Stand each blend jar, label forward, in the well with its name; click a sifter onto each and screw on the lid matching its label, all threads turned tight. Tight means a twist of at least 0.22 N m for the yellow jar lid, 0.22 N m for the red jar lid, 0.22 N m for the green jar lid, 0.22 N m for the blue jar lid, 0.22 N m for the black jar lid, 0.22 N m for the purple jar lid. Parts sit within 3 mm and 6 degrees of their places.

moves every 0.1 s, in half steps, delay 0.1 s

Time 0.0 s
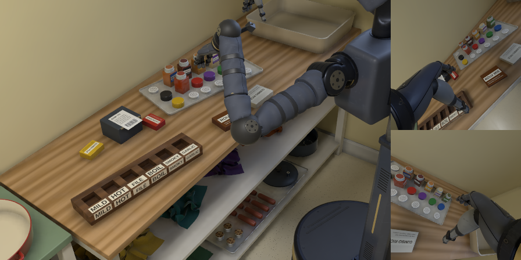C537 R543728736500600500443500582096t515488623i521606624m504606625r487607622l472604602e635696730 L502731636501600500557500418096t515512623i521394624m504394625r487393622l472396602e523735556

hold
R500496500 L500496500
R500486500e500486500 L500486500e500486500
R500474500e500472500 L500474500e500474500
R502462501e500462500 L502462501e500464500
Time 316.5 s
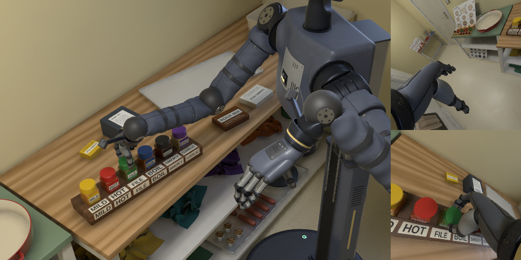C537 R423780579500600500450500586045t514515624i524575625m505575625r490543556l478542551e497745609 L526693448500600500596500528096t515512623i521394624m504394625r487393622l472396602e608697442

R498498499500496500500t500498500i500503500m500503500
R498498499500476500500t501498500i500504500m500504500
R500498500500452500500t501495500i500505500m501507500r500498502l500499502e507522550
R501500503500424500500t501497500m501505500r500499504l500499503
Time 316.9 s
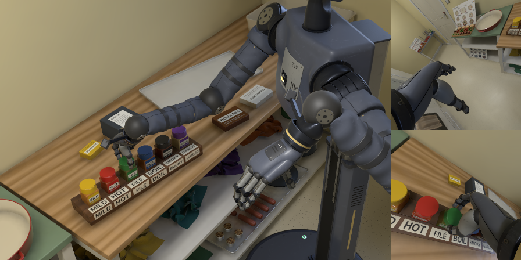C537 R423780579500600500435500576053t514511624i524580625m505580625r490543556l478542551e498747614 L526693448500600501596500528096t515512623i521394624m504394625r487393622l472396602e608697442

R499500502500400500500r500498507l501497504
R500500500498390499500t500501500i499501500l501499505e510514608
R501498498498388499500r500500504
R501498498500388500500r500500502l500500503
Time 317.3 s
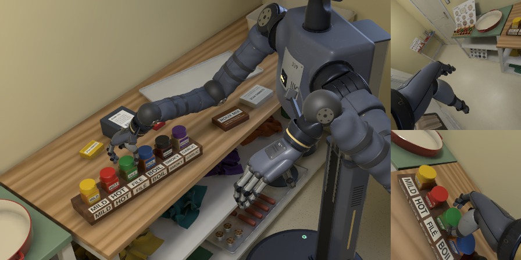C537 R423780579500600500400500506057t515510624i524582625m506583625r490541563l478540557e500750636 L526693448500600500596500528096t515512623i521394624m504394625r487393622l472396602e608697442

R501500498500390500500i500501500r500500502l501499502
R500498500498394499500r500500502l500500502
R499498502496398499500r500500502
R497498501496400499500l500500501
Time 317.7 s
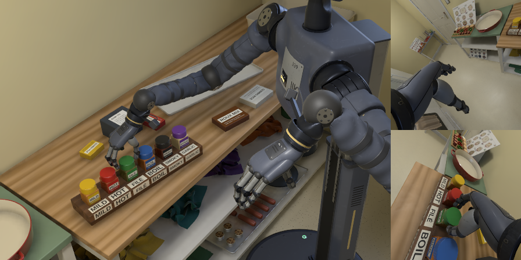C537 R424780579500600501427501432057t515511624i524583625m506583625r490541565l478539559e497744650 L526693448500600500596500528096t515512623i521394624m504394625r487393622l472396602e608697442

R498498499498402499500r500499501
R499498497498402499500
R499498497498402499500
R501498498498406499500
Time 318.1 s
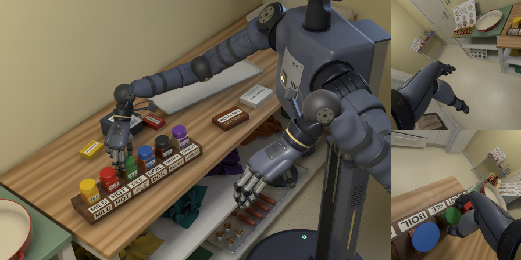C537 R423780578500600501492501400057t515511624i524583625m506583625r490540566l478539560e487734646 L526693448500600500596500528096t515512623i521394624m504394625r487393622l472396602e608697443

R500498500498418499500
R500498500500438500500
R500498500500468500500
hold
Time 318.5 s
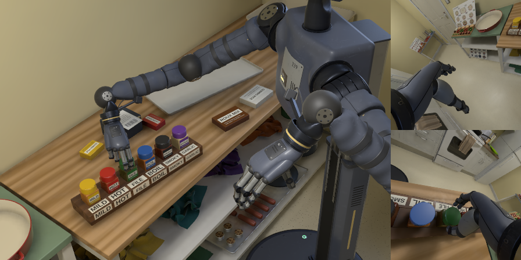C537 R423780578500600500537500407057t515511624i524583625m506583625r490540566l478539560e480727634 L526693448500600500596500528096t515512623i521394624m504394625r487393622l472396602e608697442

hold
hold
R501502503t500506500i500495500m500495500
R501504503
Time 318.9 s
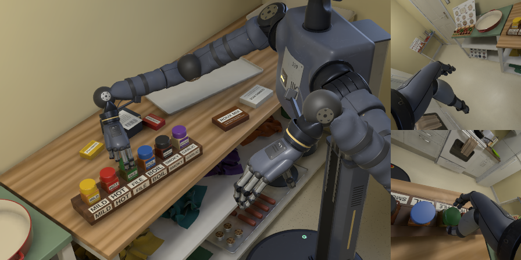C537 R424780579500600500537500407055t515512624i524582625m506582625r490540566l478539560e480727635 L526693448500600500596500528096t515512623i521394624m504394625r487393622l472396602e608697442

Ri500495500m500495500
R499502502t500499500i500495500m500495500
Ri500495500m500495500
R500502500t500504500i500498500m500498500
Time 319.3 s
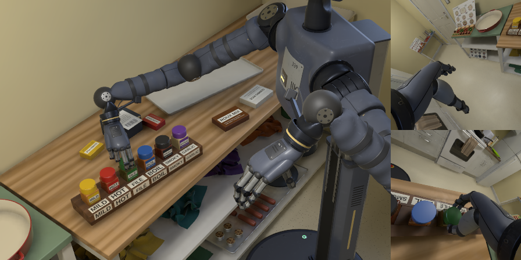C537 R424780579500600500537500407048t515513624i524576625m506576625r490540566l478539560e480727635 L526693448500600500596500528096t515512623i521394624m504394625r487393622l472396602e608697443

Rt501517498i499495500m500495499r500500498l501500498
R499504502500504500500t502528494i499491498m500491497r500500497
R499504502500522500500t503529493i499487497m500488496l501501497
R500504500502546501500t503529493i499484497m500485496r500500497
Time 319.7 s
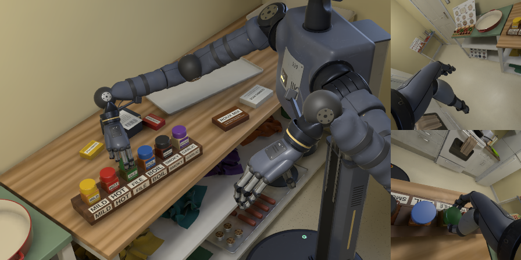C537 R423780579500600500530500405044t515517624i524577625m506576625r490540564l479539557e482728637 L526693448500600500596500528096t515512623i521394624m504394625r487393622l472396602e608697442

R500504500502572501500r500500497l501500497e538538573
R499504502500594500500r500500497l500500498
R499504502497602501500m499486496r500500497l500500498e554552555
R499504502499602502500t503529493r500501497l500500498e559562520
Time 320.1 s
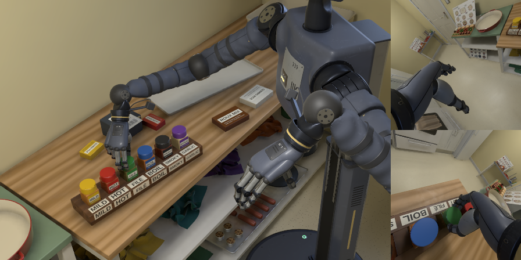C537 R423781579500600500468500405044t515517624i524576625m507575625r490540560l479540554e491738650 L526693448500600500596500528096t515512623i521394624m504394625r487393622l472396602e608697442

R500504500500602500500
R498504499500602500500r500501497l500501498
R498504499500602500500
R497504501500604500500
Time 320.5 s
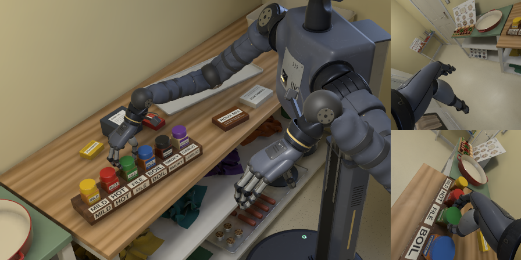C537 R423781579501600500411501454043t514517624i524576625m506575625r490541557l478540552e499747647 L526693448500600500596500528096t515512623i521394624m504394625r487393622l472396602e608697442

R497504501500606500500t504530492r500501499l500501499
R497504501502606501500
R499504502502606501500e494500412
R497504501502606501500r499502499
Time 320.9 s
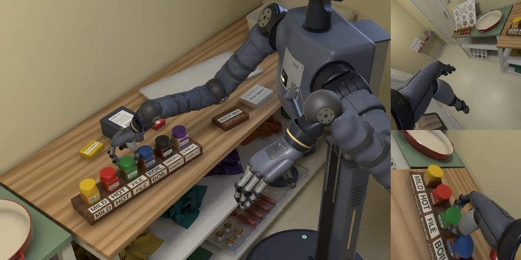C537 R424781579500600499405501530043t511517624i525575625m507575625r490542556l478541551e501751630 L526693448500600500596500528096t515512623i521394624m504394625r487393622l472396602e608697442

R499502504502598501500t509530493e484480411
R501502504502584501500t514530493i497488498
R501502504503564499500
R499502502501548498500t518530493i496488497
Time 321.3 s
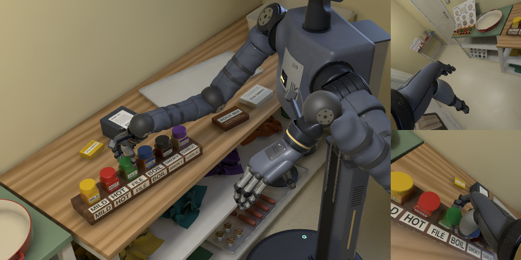C537 R424781579500600500439500579042t505517623i526574625m507575625r489543556l478541551e498747613 L526693448500600500596500528096t515512623i521394624m504394625r487393622l472396602e608697442

R499502502500530500500t519530493i496487497
Rt521531493
hold
Rt521531492
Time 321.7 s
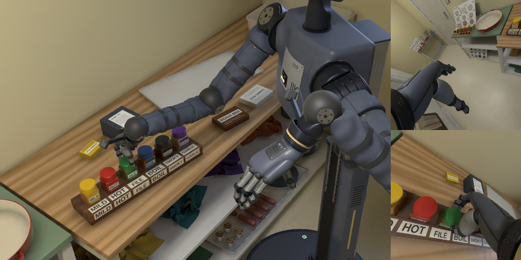C537 R424781579500600500448500586042t508517624i525574625m506574625r489543556l478541551e497745610 L526693448500600500596500528096t515512623i521394624m504394625r487393622l472396602e608697442

hold
hold
Rt520532491i496485496
hold
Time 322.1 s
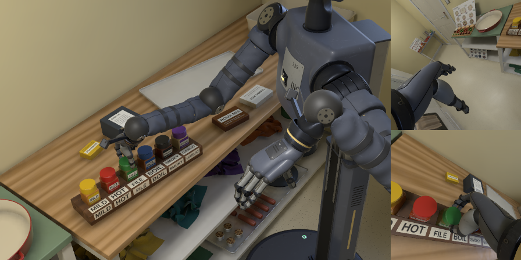C537 R424781579500600500449500586043t511517624i525575625m506574625r489543556l478541551e497746610 L526693448500600500596500528096t515512623i521394624m504394625r487393622l472396602e608697442

hold
Rt515527494i497487498m499490497
R494504500t507511499i499494499m500496499
Rt500499500i500501500m500501500
R496502501t500498500i500502500m501502500
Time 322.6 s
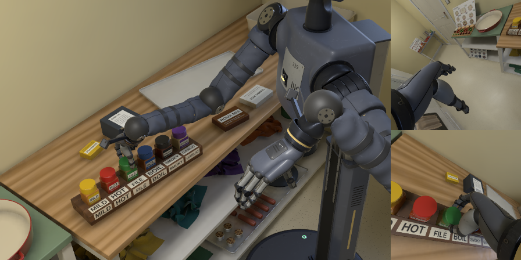C537 R424781579500600500449500586045t510515624i524575625m506574625r489543556l478541551e497745610 L526693448500600500596500528096t515512623i521394624m504394625r487393622l472396602e608697442

R496500499t501498500i500504500m500503500
R496496499t502497500i500504500m500504500
R499490497500498500500t503492500i500510500m500510500r500498504l500500502
R503482499500492500500t504486500i500514500m500514500r500499503l500499503
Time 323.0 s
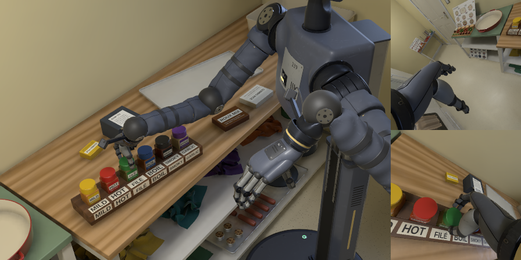C537 R423780579500600500449500586055t512510624i524581625m506580625r489543557l478541551e497745610 L526693448500600500596500528096t515512623i521394624m504394625r487393622l472396602e608697442

R505462497500478500500t503490500i499511500m500512500r500498507l501497504
R506442494500464500500t502496500r500500504l501498505
R509424492500450500500r500500504l500500503
R511414491500438500500r500500502l501500503e485496550
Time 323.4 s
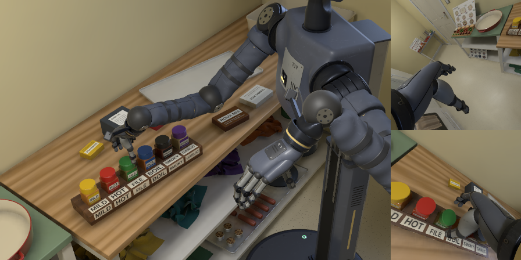C537 R425768578500600500429500570076t515501624i524592625m506592625r490541563l478539557e496746615 L526693448500600500596500528096t515512623i521394624m504394625r487393622l472396602e608697442

R512416489500432500500r500500502e480490552
R512426489500430500500l501500502e480486550
R512448489500432500500r500499501e477482560
R510470488500436500500r500499501l500500501e482484557
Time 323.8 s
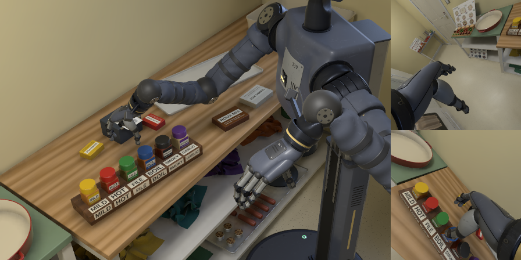C537 R427752575499600500403499525075t515501624i523592625m506592625r490541565l479539559e492743628 L526693448500600500596500528096t515512623i521394624m504394625r487393622l472396602e608697442

R507488492501450498500e493492542
R506498494499464497500
R503500497498478499500r500500501
R500500500500490500500
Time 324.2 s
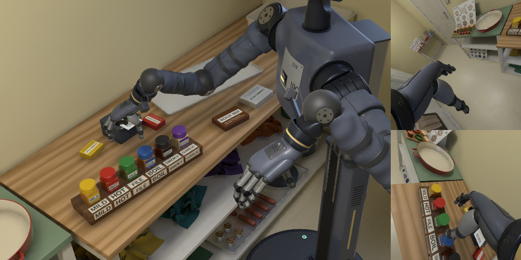C537 R429751574500600500400500496075t515501624i523592625m506592625r490540566l478539560e491742634 L526693448500600500596500528096t515512623i521394624m504394625r487393622l472396602e608697442

R500500500
hold
hold
hold
